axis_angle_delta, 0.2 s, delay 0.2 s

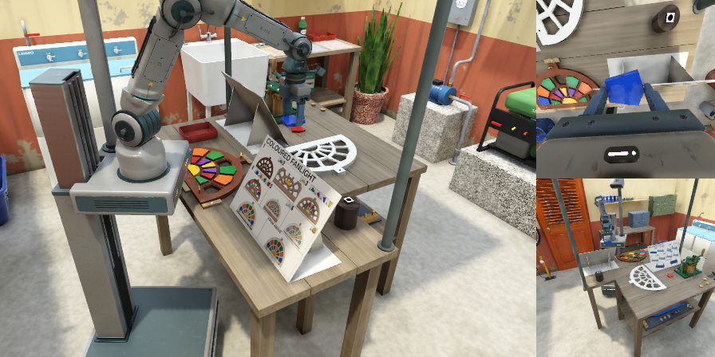R 536 79 359, 0 0 -100, 47 -88 0, 66. Base. Camera 425 -1112 870, 3 85 -53, 100 -2 3

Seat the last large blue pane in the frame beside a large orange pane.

position: -0.3 0.1 0.2; rotation: -0.16 -0.98 0.15 0.3; gripper: 5.5
base: -8.8 -0.4 4.8
